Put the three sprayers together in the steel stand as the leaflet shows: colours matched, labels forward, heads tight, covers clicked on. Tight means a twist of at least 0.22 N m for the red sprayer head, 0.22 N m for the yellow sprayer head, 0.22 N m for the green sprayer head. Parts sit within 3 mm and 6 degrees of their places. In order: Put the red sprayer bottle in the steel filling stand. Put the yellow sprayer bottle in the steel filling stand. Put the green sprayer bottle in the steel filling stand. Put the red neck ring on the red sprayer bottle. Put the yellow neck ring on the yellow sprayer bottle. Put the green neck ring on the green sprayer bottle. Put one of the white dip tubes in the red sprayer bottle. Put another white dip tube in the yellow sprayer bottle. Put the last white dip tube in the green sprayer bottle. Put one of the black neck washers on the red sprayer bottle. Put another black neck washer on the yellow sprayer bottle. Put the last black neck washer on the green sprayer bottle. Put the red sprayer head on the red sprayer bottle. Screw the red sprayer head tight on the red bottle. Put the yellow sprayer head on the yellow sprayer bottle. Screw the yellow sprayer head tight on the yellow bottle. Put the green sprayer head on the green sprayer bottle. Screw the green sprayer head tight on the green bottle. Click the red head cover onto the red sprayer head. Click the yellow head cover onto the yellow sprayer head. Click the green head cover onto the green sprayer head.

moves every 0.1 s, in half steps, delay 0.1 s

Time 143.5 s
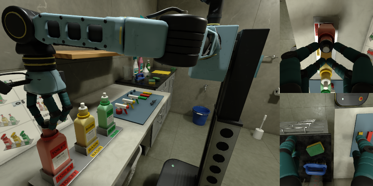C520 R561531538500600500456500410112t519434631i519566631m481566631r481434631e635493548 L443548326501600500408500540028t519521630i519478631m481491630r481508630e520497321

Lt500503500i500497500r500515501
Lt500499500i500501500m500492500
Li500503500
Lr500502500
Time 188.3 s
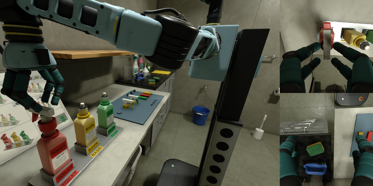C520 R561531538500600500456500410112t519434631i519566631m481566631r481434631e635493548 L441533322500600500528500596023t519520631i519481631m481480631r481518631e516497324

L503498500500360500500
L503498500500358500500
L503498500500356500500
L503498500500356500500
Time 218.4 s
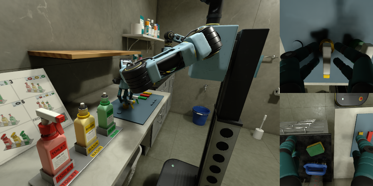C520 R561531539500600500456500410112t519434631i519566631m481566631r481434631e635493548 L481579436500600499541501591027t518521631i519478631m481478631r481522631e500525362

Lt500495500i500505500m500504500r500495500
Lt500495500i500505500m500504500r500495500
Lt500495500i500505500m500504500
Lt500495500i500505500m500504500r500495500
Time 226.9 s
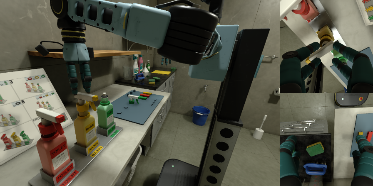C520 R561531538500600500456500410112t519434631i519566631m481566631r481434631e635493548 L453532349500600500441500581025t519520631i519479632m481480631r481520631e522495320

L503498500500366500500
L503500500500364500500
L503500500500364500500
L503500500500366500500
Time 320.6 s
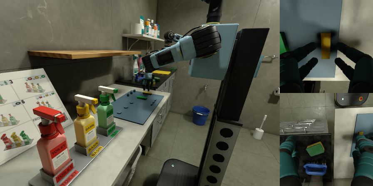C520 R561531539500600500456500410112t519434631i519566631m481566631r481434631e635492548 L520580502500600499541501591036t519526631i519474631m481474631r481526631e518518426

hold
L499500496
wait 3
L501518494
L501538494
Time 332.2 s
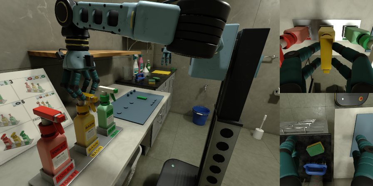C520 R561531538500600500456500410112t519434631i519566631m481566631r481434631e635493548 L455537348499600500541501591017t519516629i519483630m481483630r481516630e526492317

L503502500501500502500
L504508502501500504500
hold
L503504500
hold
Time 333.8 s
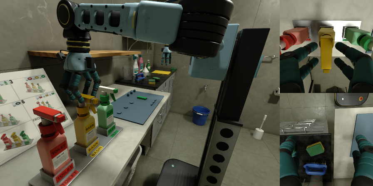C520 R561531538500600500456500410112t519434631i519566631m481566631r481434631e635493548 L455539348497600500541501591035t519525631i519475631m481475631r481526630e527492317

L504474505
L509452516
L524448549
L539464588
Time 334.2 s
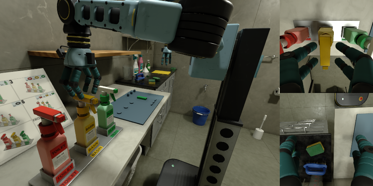C520 R561531538500600500456500410112t519434631i519566631m481566631r481434631e635493548 L456534349497600500541501591035t519525631i519474631m481474631r481526630e526492317

L552482618
L556490630500500497500
L558494633
L558498633e447520536
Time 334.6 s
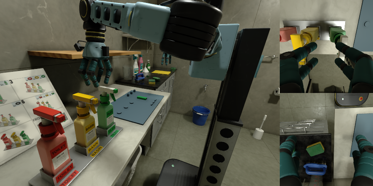C520 R561531538500600500456500410112t519434631i519566631m481566631r481434631e635492548 L463531367497600500541502591035t519525631i519474631m481474631r481526630e523493319

L558506633e443518544
L558516633
L558532631
L558546626
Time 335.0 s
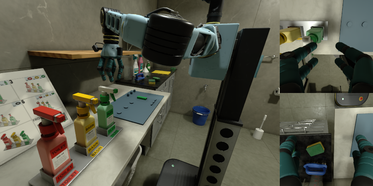C520 R561531538500600500456500410112t519434631i519566631m481566631r481434631e635492548 L472532389497600499541502591035t519525631i519474631m481474631r481526630e514496326

L554558621
L553564620
L552566618502500499500
L552568618
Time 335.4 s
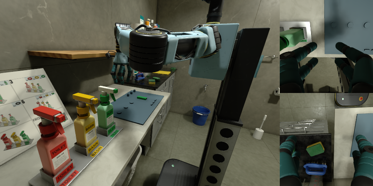C520 R561531539500600500456500410112t519434631i519566631m481566631r481434631e635492548 L480541409498600499541502591035t519525631i519474631m481474631r481526630e505502336

L552568618
L552568618502500499500e464540600
L553568617
L553568617
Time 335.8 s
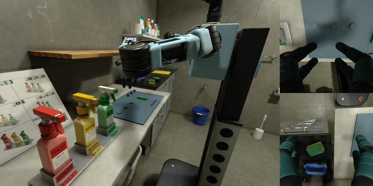C520 R561531539500600500456500410112t519434631i519566631m481566631r481434631e635492548 L488552428499600499541501591035t519525631i519474631m481474631r481526630e498510352

L551568617
L551568617503500500500
L551568617
L551568617
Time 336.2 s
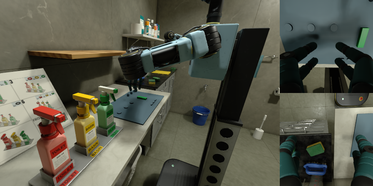C520 R561531539500600500456500410112t519434631i519566631m481566631r481434631e635493548 L496563448499600499541501591035t519525631i519474631m481474631r481526630e495516370

L551568617503500500500
L550566612
L545558599
L536548580
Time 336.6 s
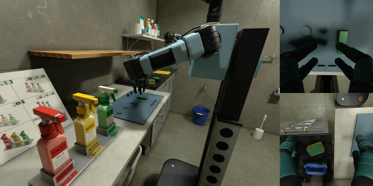C520 R561531539500600500456500410112t519434631i519566631m481566631r481434631e635493548 L504574467500600499540501591035t519525631i519474631m481474631r481526630e498521389

L522530551
L512516523503500500500
hold
hold
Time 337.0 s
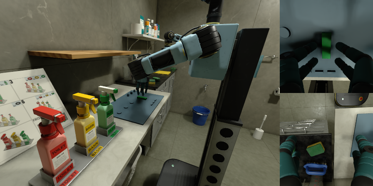C520 R561531539500600500456500410112t519434631i519566631m481566631r481434631e635493548 L508579475500600499540501591035t519525631i519474631m481474631r481526630e502523399

hold
hold
hold
hold
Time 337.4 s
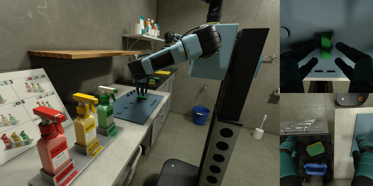C520 R561531539500600500456500410112t519434631i519566631m481566631r481434631e635493548 L508580475500600500540500591035t519525631i519474631m481474631r481526630e502523399

L499498496
hold
hold
hold
L500520497
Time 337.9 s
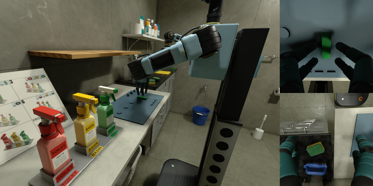C520 R561531539500600500456500410112t519434631i519566631m481566631r481434631e635493548 L508580475500600500540500591035t519525631i519474631m481474631r481526630e501523399

L500540497
L502552496
L502548496
L499532496
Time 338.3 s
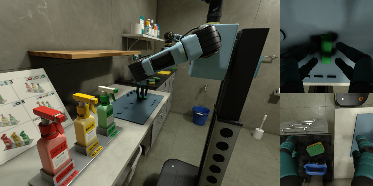C520 R561531539500600500456500410112t519434631i519566631m481566631r481434631e635493548 L508586475500600499541501591035t519525631i519474631m481474631r481526630e502525399

hold
hold
hold
hold
Lt500496500i500505500m500504500r500496500
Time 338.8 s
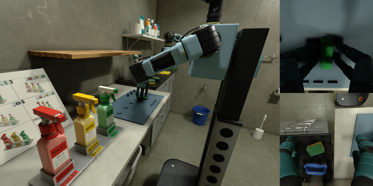C520 R561531539500600500456500410112t519434631i519566631m481566631r481434631e635493548 L508589475500600500541500591035t519525631i519474631m481474631r481526630e503526399

hold
Lt500496500m500504500
Lt500496500i500505500m500504500r500496500
Lt500496500i500505500m500504500
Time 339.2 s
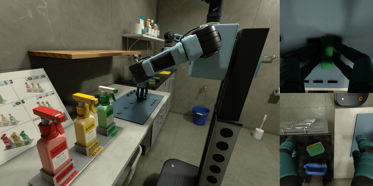C520 R561531539500600500456500410112t519434631i519566631m481566631r481434631e635493548 L508589475500600500541500591027t519521631i519479631m481478631r481523630e503526399

Lt500496500i500505500m500504500r500497500
Lt500496500i500505500m500504500r500497500
Lt500501500i500499500m500504500r500497501
Li500499500m500501500r500497501
Lt500498500i500503499r500500501
Lt500493498i500510497m500507497r500494497
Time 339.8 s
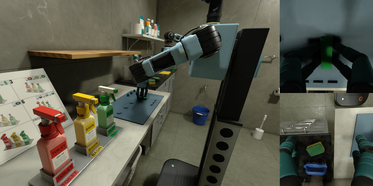C520 R561531539500600500456500410112t519434631i519566631m481566631r481434631e635493548 L508589475500600500541500591023t519520631i519481631m481482631r481519631e503526399

Lt500489497i500516495m500514495r500488495
L503496498t500488496i500518493m500517494r500484494
L503472498
L500444493m500515494
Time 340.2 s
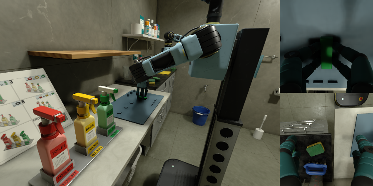C520 R561531539500600500456500410112t519434631i519566631m481566631r481434631e635493548 L508588475500600500541500591018t519517631i519483631m481484630r481518630e503526399

L489420471
L479410444
L468412412
L459420394
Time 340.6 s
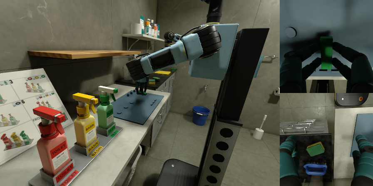C520 R561531539500600500456500410112t519434631i519566631m481566631r481434631e635493548 L506576470499600500540500591018t519517631i519483631m481484630r481518631e500523395

L455428381e477476391
L454432380499502498500
L453434378
L453434378
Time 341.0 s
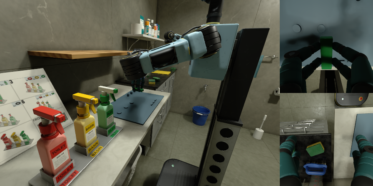C520 R561531539500600500456500410112t519434631i519566631m481566631r481434631e635493548 L499564452499600501541499591018t519517631i519483631m481484630r481518631e495518378

L453434378
L455432377
L455432377497502500500
L455432377
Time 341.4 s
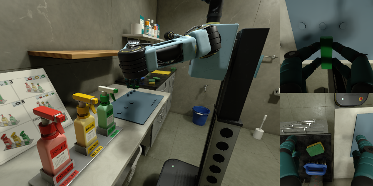C520 R561531539500600500456500410112t519434631i519566631m481566631r481434631e635493548 L491554433499600501541499591018t519517631i519483631m481484630r481518631e496512359

L453434378
L453434378
L453434378
L455434377
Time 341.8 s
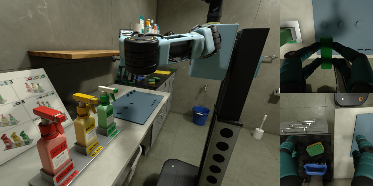C520 R561531539500600500456500410112t519434631i519566631m481566631r481434631e635493548 L483543414500600501542499591018t519517631i519483631m481484630r481518631e501505343

L453436375
L453442375
L451456372497502500500
L451472372
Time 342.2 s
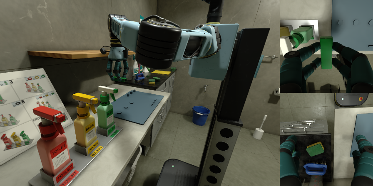C520 R561531539500600500456500410112t519434631i519566631m481566631r481434631e635493548 L475533394500600501542499591018t519517631i519483631m481484630r481518631e510499330

L458488385
L465496404
L480500438
L491500467
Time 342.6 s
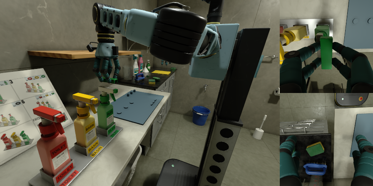C520 R561531538500600500456500410112t519434631i519566631m481566631r481434631e635493548 L468531376500600500543500590018t519517631i519483631m481484630r481518631e518495322

hold
Li500518493r500486495
L502500499
hold
hold
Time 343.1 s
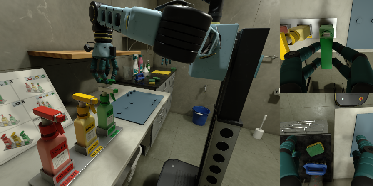C520 R561531539500600500456500410112t519434631i519566631m481566631r481434631e635492548 L468531374500600499543500590018t519517631i519483631m481484630r481518631e520494321

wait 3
L497502500510502497500t499484493i500525488m500522490r500478491
L494508499522504493500t499480490i500531483m500528485r500472486
L492514496532504489500t500479490i500532482m500529485
L494520492537502486500
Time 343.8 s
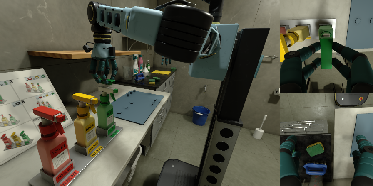C520 R561531539500600500456500410112t519434631i519566631m481566631r481434631e635492548 L467532374501600504543496590017t519516630i519483631m481484630r481517630e521494320

L496520491531500488500
L497518492521498492500
L499512496512498496500
hold
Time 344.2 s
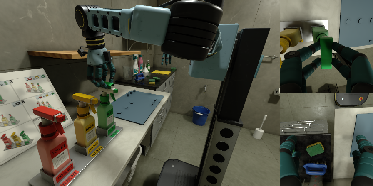C520 R561531538500600500456500410112t519434631i519566631m481566631r481434631e635493548 L466535373509597521543477587017t519516630i519483631m481484630r481517630e524493319

hold
hold
hold
L504498502
L506500505498502501500
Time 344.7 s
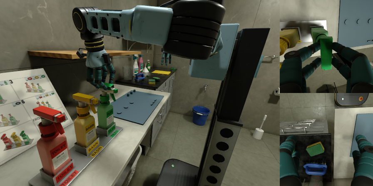C520 R561531538500600500456500410112t519434631i519566631m481566631r481434631e635492548 L466536373509597523542475587017t519516630i519483631m481484630r481517630e524493318

L507500510490502507500
L507500510481502511500
L506502508472500516500
L505504506469500515500
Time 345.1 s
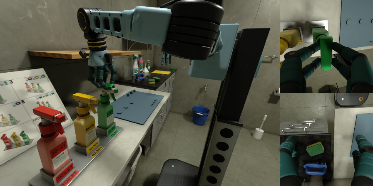C520 R561531538500600500456500410112t519434631i519566631m481566631r481434631e635492548 L466536374506598517544482588017t519516630i519483631m481484630r481517630e524493318

L504504505472500513500
L504504502477500509500
L503504500
L503502498492500503500
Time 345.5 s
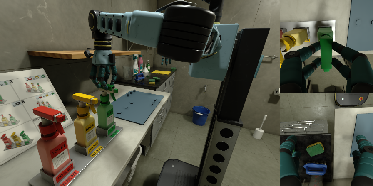C520 R561531539500600500456500410112t519434631i519566631m481566631r481434631e635492548 L467537375499600502545499589017t519516630i519483631m481484630r481517630e521494320

hold
hold
hold
L503506500
L503514500
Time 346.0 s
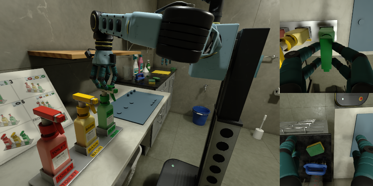C520 R561531538500600500456500410112t519434631i519566631m481566631r481434631e635493548 L467537374498600500545501589017t519516630i519483631m481484630r481517630e521495320

L503518500
L503520498
L502520499
L502522499
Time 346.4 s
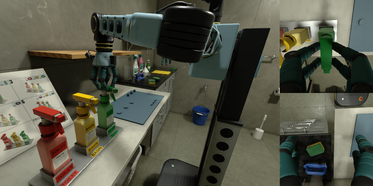C520 R561531538500600500456500410112t519434631i519566631m481566631r481434631e635492548 L467539374498600500545501589017t519516630i519483631m481484630r481517630e521495320

L499522498i500531483m500529484r500472485
hold
L499510498
L500498500
L499492498
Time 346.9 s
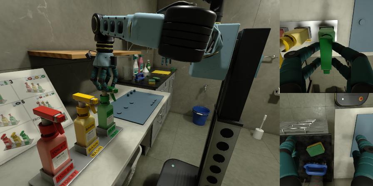C520 R561531539500600500456500410112t519434631i519566631m481566631r481434631e635492548 L467539374497600500545501589017t519516630i519483631m481484630r481516630e521495320

L500488500
L502488499
hold
L504492499
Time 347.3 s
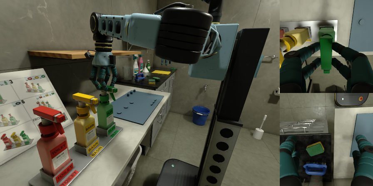C520 R560531538500600500456500410112t519434631i519566631m481566631r481434631e635492548 L467538374498600500545501589017t519516630i519483631m481484630r481517630e521495320

hold
hold
hold
L503504500501500502500
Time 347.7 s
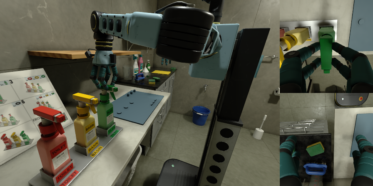C520 R561531538500600500456500410112t519434631i519566631m481566631r481434631e635492548 L467537374498600500545501589017t519516630i519483631m481484630r481517630e521495320

L504508499
L504510499
hold
hold
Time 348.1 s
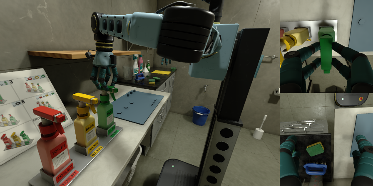C520 R561531538500600500456500410112t519434631i519566631m481566631r481434631e635492548 L467539374498600500545501589017t519516630i519483631m481484630r481517630e521495320

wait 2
Lt500490496i500517493m500516494r500485494
Lt500501500i500501500m500501500r500501500
Lt500502500i500498500m500498500r500502500
Lt500504500i500496500m500496500r500504500
Lt500507500i500492500m500493500r500506500
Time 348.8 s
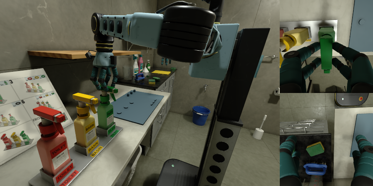C520 R561531538500600500456500410112t519434631i519566631m481566631r481434631e635492548 L467539374498600500545501589021t519518630i519482631m481482631r481519630e521494320

Lt500507500i500492499m500491500r500508500
Lt500505501i500495500m500494501r500505501
hold
hold
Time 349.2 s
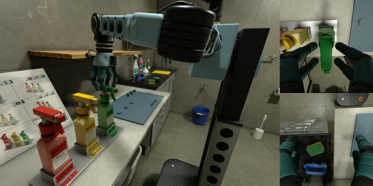C520 R561531538500600500456500410112t519434631i519566631m481566631r481434631e635492548 L467539374498600500545501589035t519525630i519474631m481475631r481525630e521494320

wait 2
L503476500t500512500i500488500m500489500r500512500
L508454504t499517500i500483500m500483500r500517500
L531440525
L555442549
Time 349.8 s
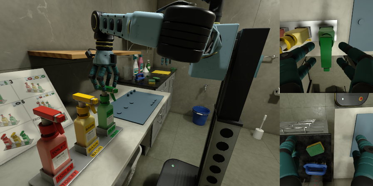C520 R561531538500600500456500410112t519434631i519566631m481566631r481434631e635492548 L467536374497600500545501589053t519535631i519466631m481466632r481534631e521494320

L577450568t500503500
L586458573
L578466567
L565474554e474502519
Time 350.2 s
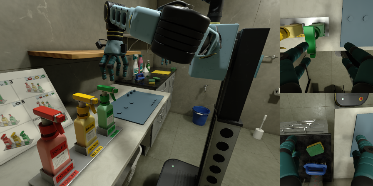C520 R561531538500600500456500410112t519434631i519566631m481566631r481434631e635492548 L477528383497600500545501589070t518543631i519457631m481457631r481543631e519495322

L542484534e482500513
Le489498505
hold
hold
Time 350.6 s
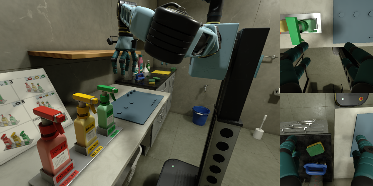C520 R561531539500600500456500410112t519434631i519566631m481566631r481434631e635492548 L485524391497600500545501590070t518543631i519457631m481457631r481543631e516495324

hold
hold
hold
hold
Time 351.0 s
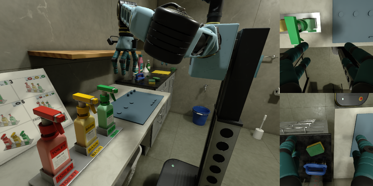C520 R561531539500600500456500410112t519434631i519566631m481566631r481434631e635492548 L485524391497600500545501589070t518543631i519457631m481457631r481543631e515495324

hold
hold
hold
hold
